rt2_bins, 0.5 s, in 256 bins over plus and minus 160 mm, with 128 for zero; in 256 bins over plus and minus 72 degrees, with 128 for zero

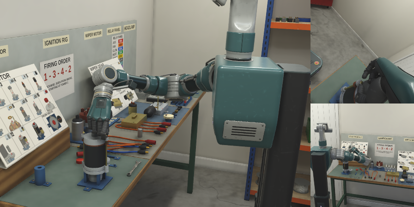R 462 -136 177, -1 -1 -100, -10 100 -1, 7, tips 18 31 106, 18 63 108, 6 44 70, -10 40 63, -22 40 56. Base. Camera 158 1017 656, 11 -95 -28, -99 -13 4

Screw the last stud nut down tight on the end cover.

0 126 129 127 128 128 187 237 128 128 128 128 127 128 128 128 128 128 128 129 128 128 130 128 128 128
